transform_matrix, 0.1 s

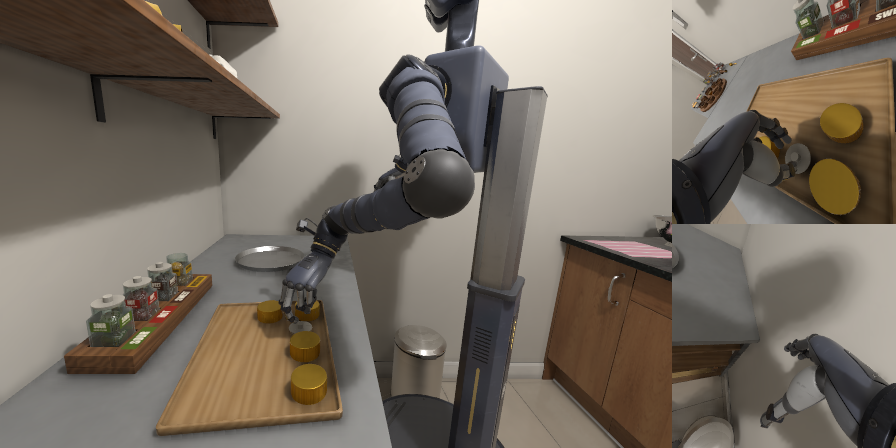R 442 -360 221, 0 0 -100, 100 0 0, 96, tips 15 -12 123, 21 106 124, 4 106 125, -13 107 122, -28 104 102. L 192 438 55, 0 0 -100, -3 -100 0, 28, tips 15 -25 125, 24 -68 125, 6 -68 126, -10 -40 66, -21 -39 60. Base. Camera -249 866 395, 61 -76 -22, -78 -63 2
right matrix: -0.001 1.000 0.001 0.442 1.000 0.001 0.004 -0.360 0.004 0.001 -1.000 0.221; gripper: 0.096; thumb: 0.015 -0.012 0.123; index: 0.021 0.106 0.124; middle: 0.004 0.106 0.125; ring: -0.013 0.107 0.122; little: -0.028 0.104 0.102
left matrix: 1.000 -0.028 0.003 0.192 -0.028 -1.000 0.001 0.438 0.003 -0.001 -1.000 0.055; gripper: 0.028; thumb: 0.015 -0.025 0.125; index: 0.024 -0.068 0.125; middle: 0.006 -0.068 0.126; ring: -0.010 -0.040 0.066; little: -0.021 -0.039 0.060
base: 0.000 0.000 0.000

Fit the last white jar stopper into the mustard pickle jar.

right matrix: -0.001 1.000 0.000 0.442 1.000 0.001 0.004 -0.360 0.004 0.000 -1.000 0.221
left matrix: 1.000 -0.028 0.002 0.192 -0.028 -1.000 0.001 0.438 0.002 -0.001 -1.000 0.052; gripper: 0.029; middle: 0.006 -0.069 0.125; ring: -0.010 -0.040 0.065
